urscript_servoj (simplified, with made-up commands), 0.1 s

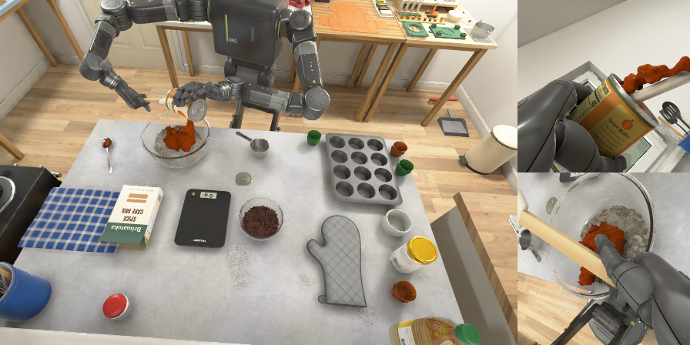R joints 89 57 -98 79 138 -78 25, 426 -227 182, -71 60 -37, 65 37 -66, 0, tips 65 98 75, 23 44 58, 5 45 53, -13 42 47, -28 38 45. L joints 63 31 -78 115 -40 -59 77, 544 -6 296, 94 -19 -30, -23 32 -92, 58, tips 17 -10 124, 20 -84 125, 4 -81 126, -13 -82 122, -27 -86 109. Torso joints 383. Base. Camera 1067 416 865, -55 -17 -82, -35 94 4
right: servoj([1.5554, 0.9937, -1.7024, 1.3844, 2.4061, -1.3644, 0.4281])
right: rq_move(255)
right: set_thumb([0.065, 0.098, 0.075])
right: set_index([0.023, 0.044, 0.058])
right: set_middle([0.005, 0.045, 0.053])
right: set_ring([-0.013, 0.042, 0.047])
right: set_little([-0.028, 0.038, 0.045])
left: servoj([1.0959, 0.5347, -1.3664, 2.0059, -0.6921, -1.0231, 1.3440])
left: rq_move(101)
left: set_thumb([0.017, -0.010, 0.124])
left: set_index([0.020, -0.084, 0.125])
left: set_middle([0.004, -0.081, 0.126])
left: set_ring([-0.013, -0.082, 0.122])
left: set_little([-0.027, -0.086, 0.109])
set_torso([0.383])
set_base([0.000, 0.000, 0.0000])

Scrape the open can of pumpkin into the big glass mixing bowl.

right: servoj([1.5503, 0.9773, -1.7086, 1.3331, 2.4444, -1.4582, 0.4450])
right: set_thumb([0.064, 0.095, 0.079])
right: set_index([0.023, 0.045, 0.056])
right: set_middle([0.006, 0.047, 0.053])
right: set_ring([-0.012, 0.043, 0.047])
left: servoj([1.0863, 0.5339, -1.3836, 1.9799, -0.8018, -1.0101, 1.3906])
left: rq_move(139)
left: set_thumb([0.018, -0.051, 0.115])
left: set_index([0.020, -0.061, 0.122])
left: set_middle([0.004, -0.070, 0.123])
left: set_ring([-0.013, -0.079, 0.122])
left: set_little([-0.027, -0.086, 0.110])
